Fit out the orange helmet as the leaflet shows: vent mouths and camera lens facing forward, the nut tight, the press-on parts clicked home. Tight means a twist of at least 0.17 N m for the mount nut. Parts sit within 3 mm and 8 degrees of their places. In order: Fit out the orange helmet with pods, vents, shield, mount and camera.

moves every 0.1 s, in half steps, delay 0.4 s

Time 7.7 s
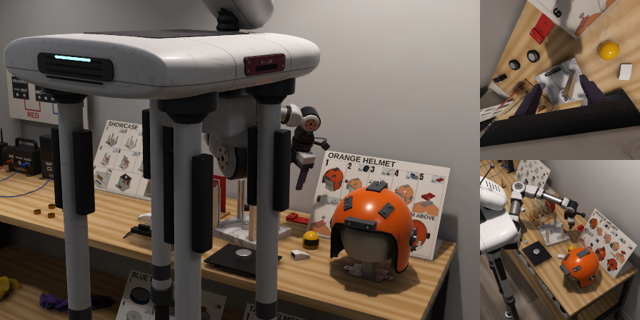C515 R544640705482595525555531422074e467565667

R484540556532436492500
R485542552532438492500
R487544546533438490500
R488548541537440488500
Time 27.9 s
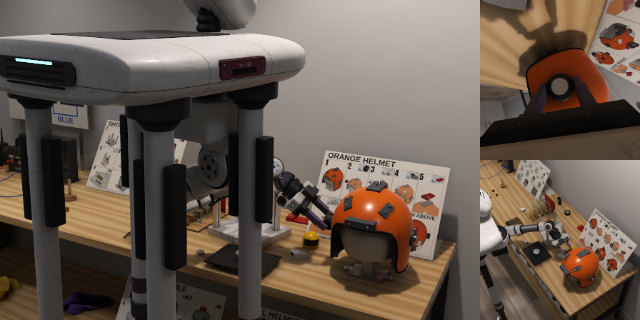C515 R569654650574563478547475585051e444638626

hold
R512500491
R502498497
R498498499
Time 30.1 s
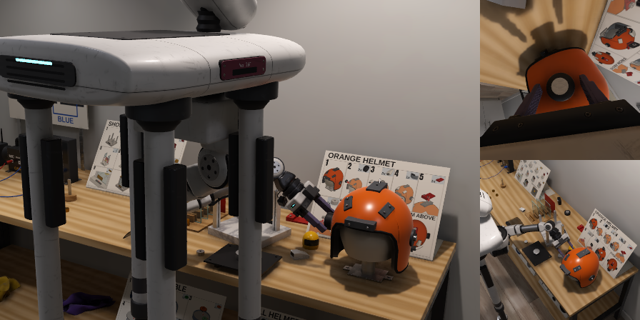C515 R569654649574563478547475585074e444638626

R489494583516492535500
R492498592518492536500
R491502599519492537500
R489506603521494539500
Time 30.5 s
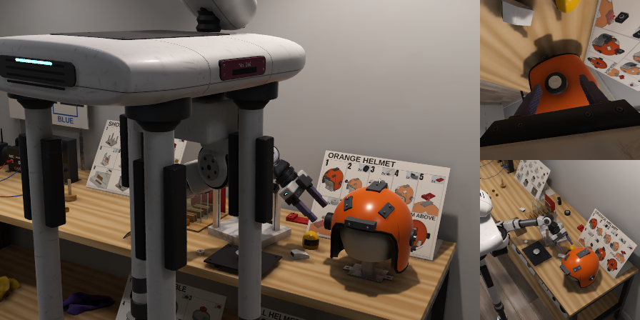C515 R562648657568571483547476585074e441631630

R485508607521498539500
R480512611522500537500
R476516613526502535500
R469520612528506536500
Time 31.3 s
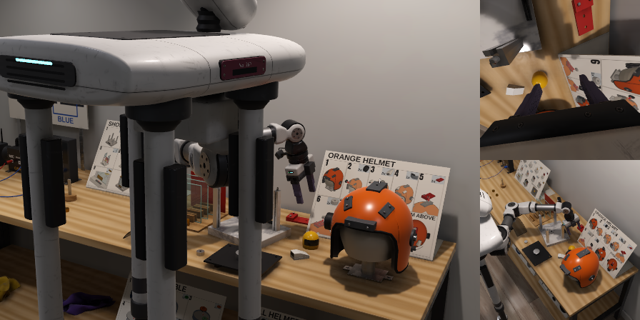C515 R556650701522597512556477580074e460600653

R439538602532516534500
R430542597530514536500
R425546591528514536500
R421548583525514537500
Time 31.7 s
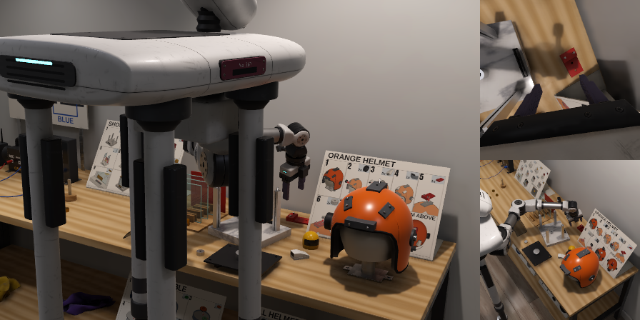C515 R548656725499595532568477570074e470593657

R420548575525512537500
R424546563522508534500
R432542549517504531500
R442534536510502526500
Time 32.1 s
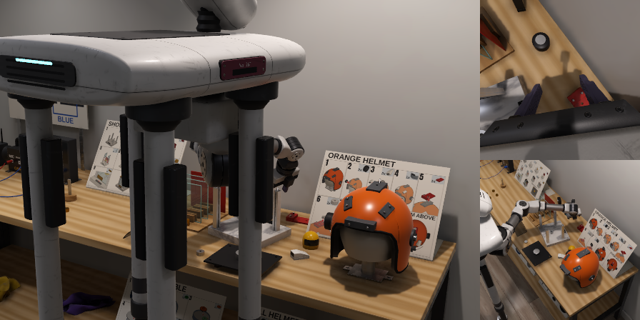C515 R533664746480583551580483558074e476594658

R455528526507502520500
R475518513506500512500
R492508504
R498502499
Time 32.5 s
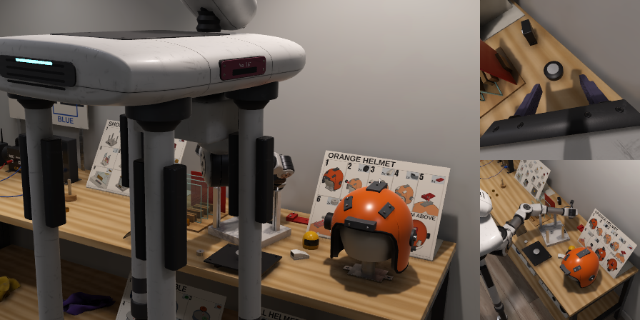C515 R518672759465569563585495553074e481599658

hold
R497504500
R493514510
R488526519
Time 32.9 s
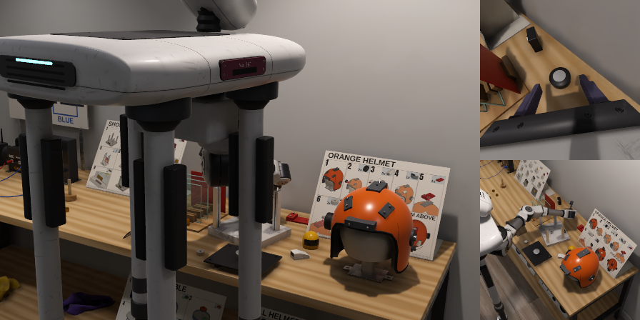C515 R514675761460564566585499553074e484602658

R483530525
R482528527
R486522522
R489516517
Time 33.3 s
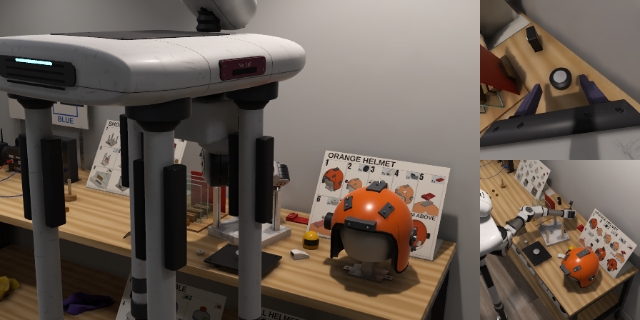C515 R512677763460564566585500553074e484603658

R495508509
R498502503
hold
R500500500500500500460
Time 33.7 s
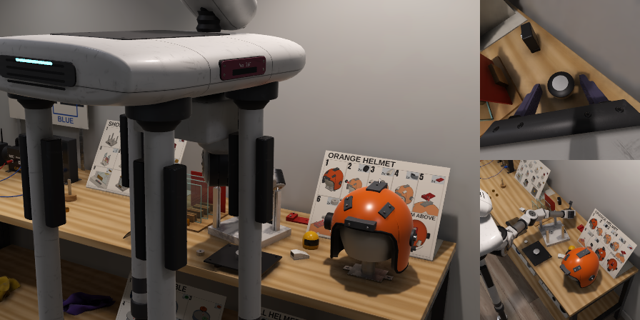C515 R509682768460564565585499553074e490609657

R500500500500500500460
R500502500500500500460
hold
R502500501500500500460
R500500500500500500490
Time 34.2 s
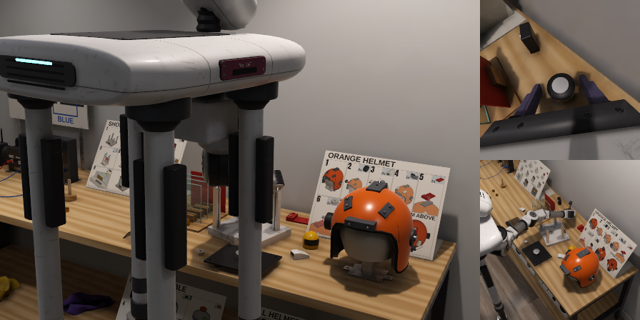C515 R509683769460564565585499553074e492610657

R500500500500500500490
R500500500500500500490
R500500500
hold
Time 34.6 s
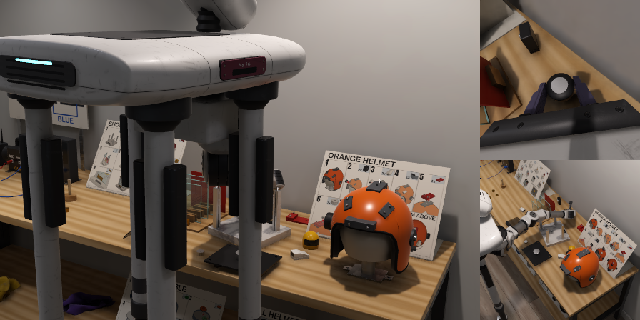C515 R509683769460564566585499553050e492610657

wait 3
R500478500
R501454498498502503500
R508434493489516517500
R516426482480528530500
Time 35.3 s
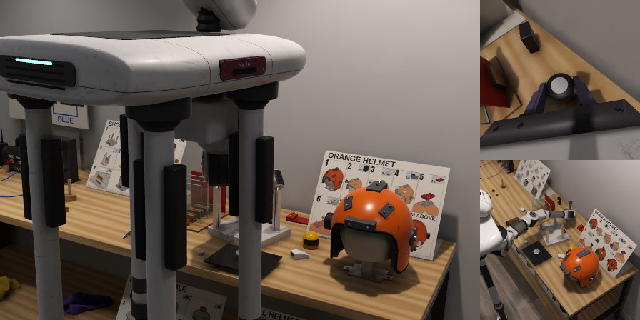C515 R508683769460564566585499553050e492610657

R534418466476534534500
R552418449476534534500
R563422438479530534500
R570428433480526530500
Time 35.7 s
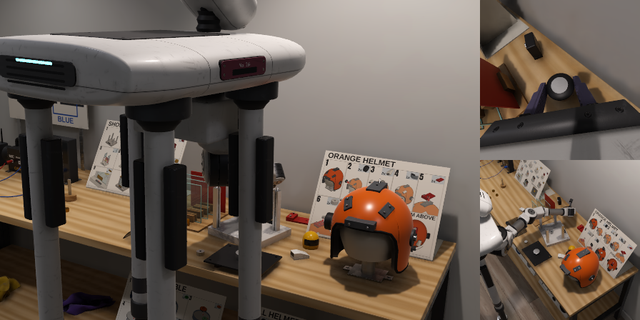C515 R509675768460564566587505548050e488604658

R577434430483522525500
R578438429486520522500
R582442427485518519500
R585446426485516519500
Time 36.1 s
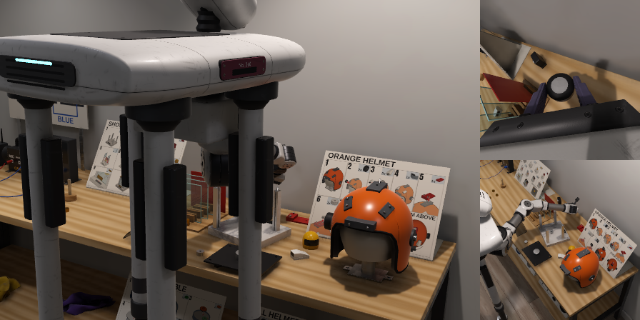C515 R519658758459564565591534523050e483589659

R587450426487516517500
R586452425489516517500
R587456423491514515500
R588458422489514514500
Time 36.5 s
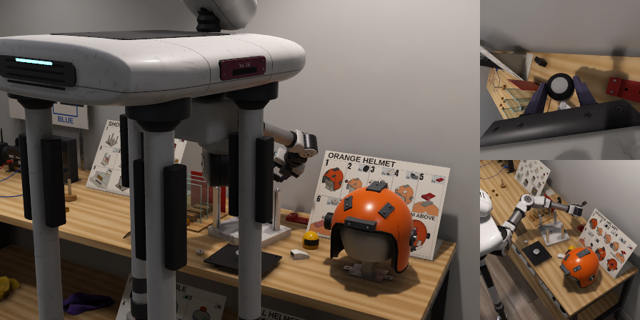C515 R535644742459564564586551504050e486577659

R588462422489514514500
R588464422489514514500
R588466422490514513500
R588470422490514513500
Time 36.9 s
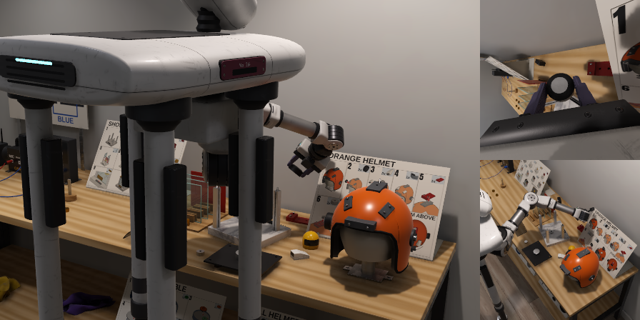C515 R553634726458564564578561490050e496569658

R587474420491514515500
R588476419491514515500
R588478416490516513500
R586482415490516513500
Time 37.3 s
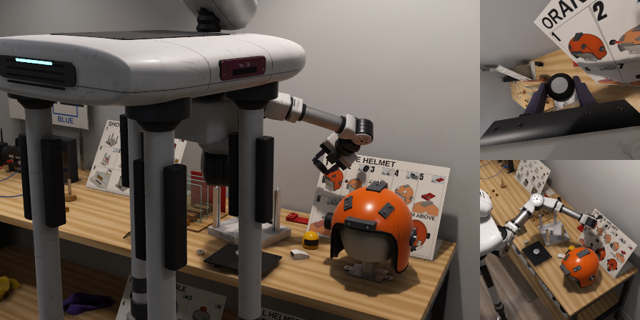C515 R572626709458565564570568477050e509565655

R583486412491516515500
R581490411489518517500
R581496408487520517500e580488445
R578498406487520517500e578490441
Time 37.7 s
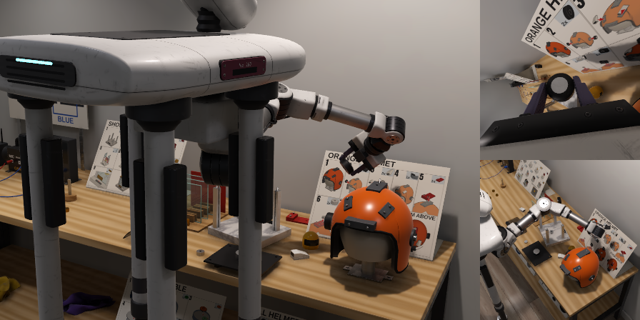C515 R590621691458565564559572465050e525563650

R573502402488522519500e571504444
R569510401487524520500e569502437
R564518398484526523500e568504431
R559520394483528525500
